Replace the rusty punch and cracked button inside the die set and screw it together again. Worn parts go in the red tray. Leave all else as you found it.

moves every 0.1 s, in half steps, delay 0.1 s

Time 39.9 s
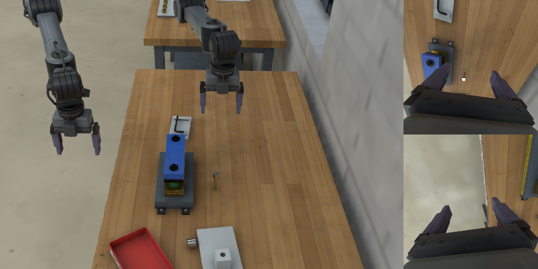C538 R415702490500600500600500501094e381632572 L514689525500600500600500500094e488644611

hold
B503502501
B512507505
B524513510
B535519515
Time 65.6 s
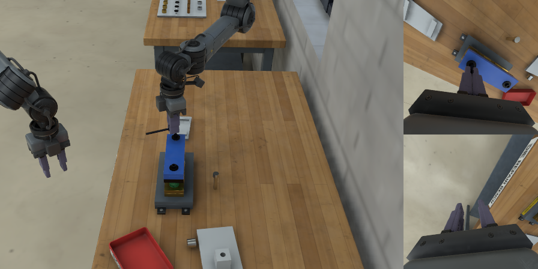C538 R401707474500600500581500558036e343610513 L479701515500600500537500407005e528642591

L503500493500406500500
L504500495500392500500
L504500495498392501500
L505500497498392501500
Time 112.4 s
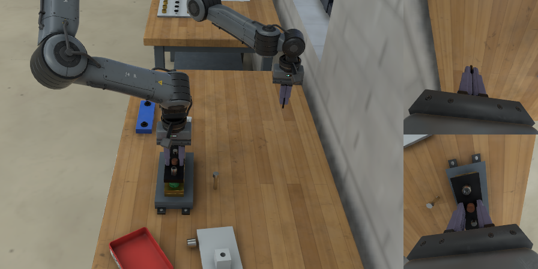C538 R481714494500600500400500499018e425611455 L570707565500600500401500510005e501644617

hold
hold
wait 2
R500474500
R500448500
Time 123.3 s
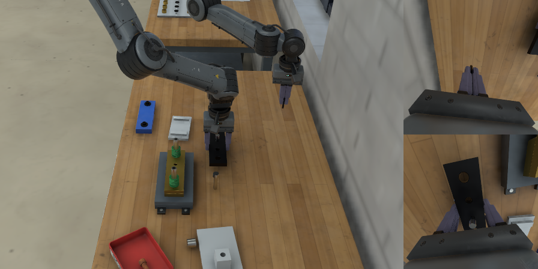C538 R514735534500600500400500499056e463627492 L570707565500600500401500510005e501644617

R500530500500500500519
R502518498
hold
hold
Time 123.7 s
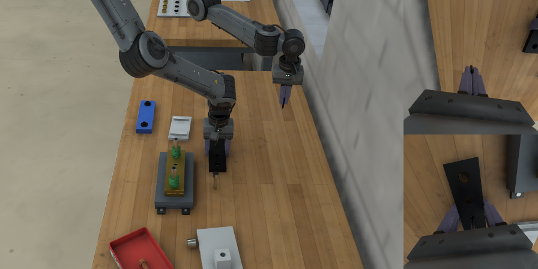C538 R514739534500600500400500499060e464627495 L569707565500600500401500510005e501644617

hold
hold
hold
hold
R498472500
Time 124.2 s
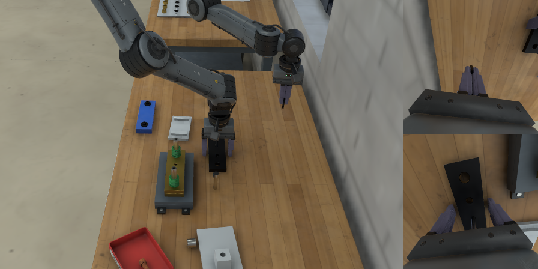C538 R514739534500600500400500499075e464627495 L570707565500600500401500510005e501644617

R498442500
R500424498
R500416500
R498412498
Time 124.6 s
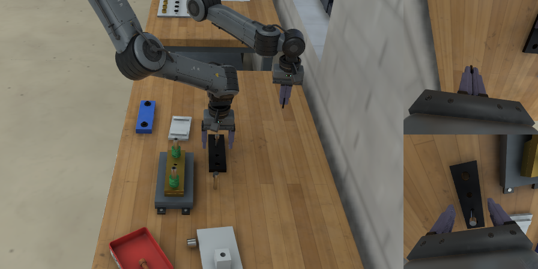C538 R514726534500600500400500499075e462625487 L570707564500600500401500510005e501644617

R497414494
R482420480e497478462
R465428463e498460438
R443448439e488440413
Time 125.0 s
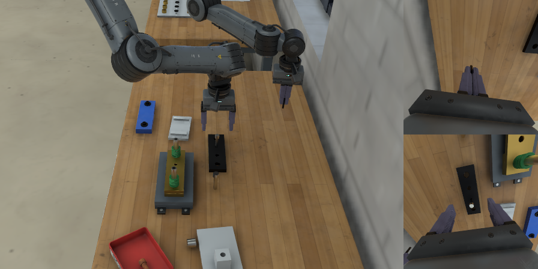C538 R511708531501600500400501499075e460620477 L570707565500600500401500510005e501644617

R425470421e475426399
R414488412e448434405
R415500414e420456425
R426514427e410480450
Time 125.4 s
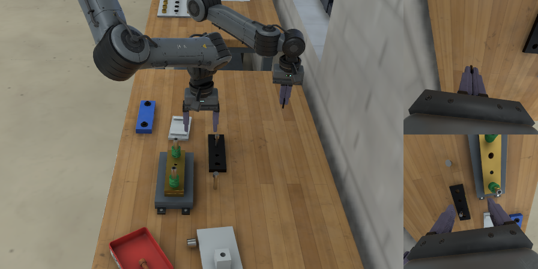C538 R495702514500600500400500499075e449606457 L570707564500600500401500510005e501644617

R441526438e418494469
R458536454e439502484
R471542467e460506494
R482552480e480512504
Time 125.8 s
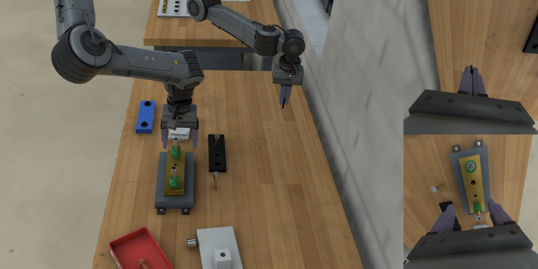C538 R483708501500600500400500499075e435606453 L570707564500600500401500510005e501644617

R489558491
R496558496
R500558500
R502554500
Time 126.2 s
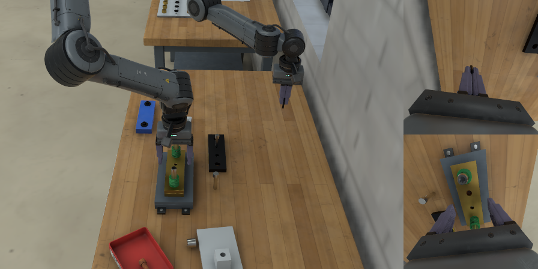C538 R481721499500600500400500499075e434611456 L570707565500600500401500510005e501644617

R500546500500500500460
R500524500500500500460
R500506500500500500460
hold
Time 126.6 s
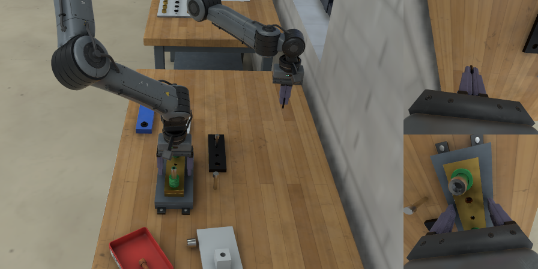C538 R481729499499600500400499499075e435614458 L570707565500600500401500510005e501644617

R500500500500500500460
R500500500500500500460
R500500500500500500490
R500500500500500500490
R500500500500500500490
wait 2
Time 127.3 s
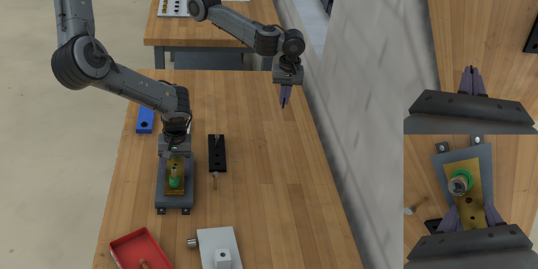C538 R481729499500600500400500499056e435614458 L570707565500600500401500510005e501644617

hold
R500500500500500500500
hold
hold
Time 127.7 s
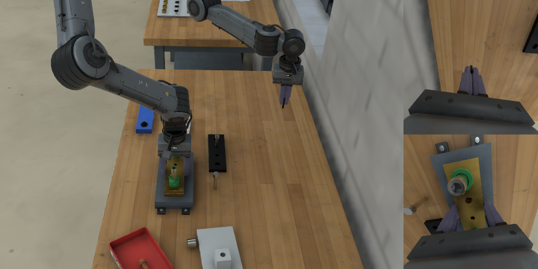C538 R481729499500600500400500499056e435614458 L570707565500600500401500510005e501644617

R500478500
R500456500
R502436500
R502428500e496468476
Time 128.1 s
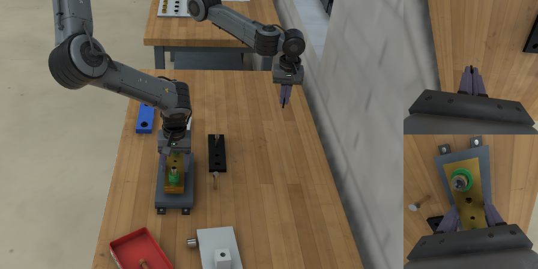C538 R481722499500600500400500499056e434611456 L570707565500600500401500510005e501644617

R500418500
R500418500
R498426500
R490436503
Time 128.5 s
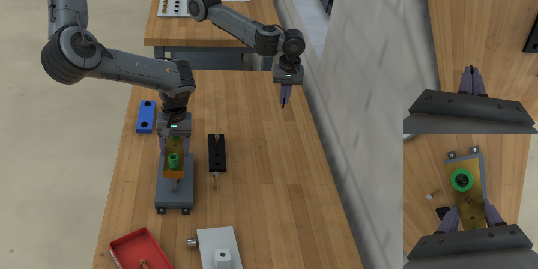C538 R481708499500600500400500499056e433606452 L570707565500600500401500510005e501644617

R463458511
R438482515
R420504519
R420516521e442500499
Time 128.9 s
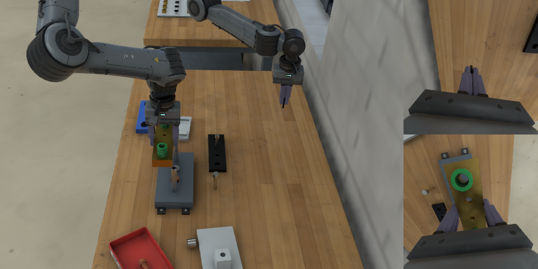C538 R471702502500600500400500499056e427603450 L570707565500600500401500510005e501644617

R428524518e449502503
R441526513e457502506
R455524508e469502505
R469520505e479504506
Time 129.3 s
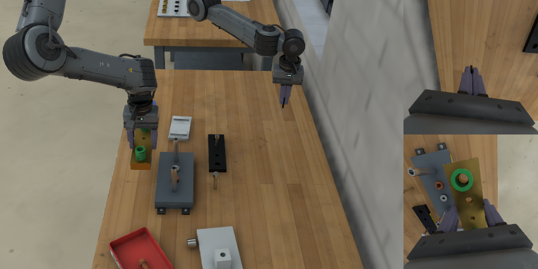C538 R456710506500600500400500499056e416604450 L570707565500600500401500510005e501644617

R480520504e487508509
R482522504e493508507
R484524503e497508508
R490524501e501510508
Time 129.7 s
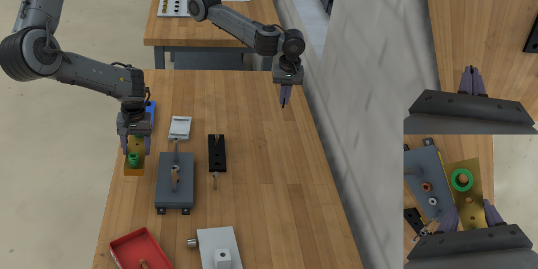C538 R451718507500600500400500499056e412607452 L570707565500600500401500510005e501644617

R494526499e505512510
R496528500e507514511
R498526500e507514511
R498526500e509516513
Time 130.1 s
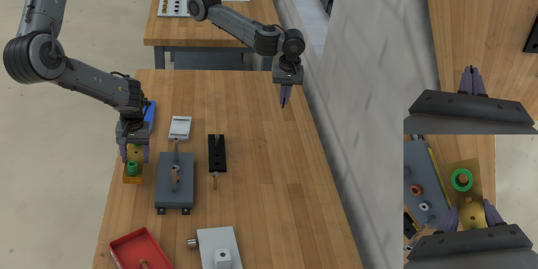C538 R450725507500600500400500499056e413609454 L570707565500600500401500510005e501644617

R500526498e511516513
R500526498e511516513
R500522498e509514511
R498528500500500500519e507512511
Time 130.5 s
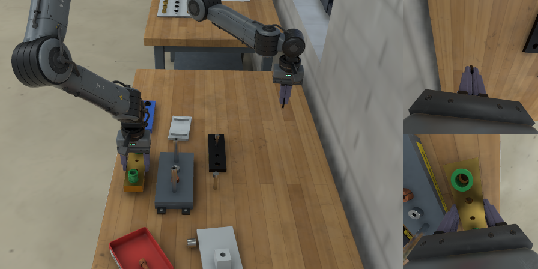C538 R450734507500600500400500499056e416614457 L570707565500600500401500510005e501644617

R498516498
R500500498
hold
hold
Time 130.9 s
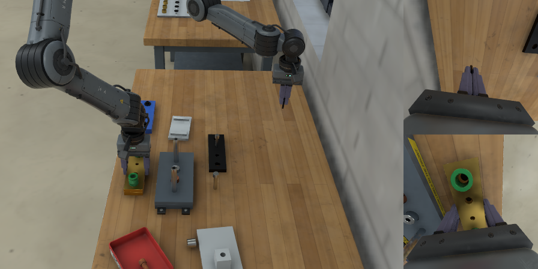C538 R450736507500600500400500499064e417615458 L570707564500600500401500510005e501644617

R498500500500500500492
hold
hold
hold
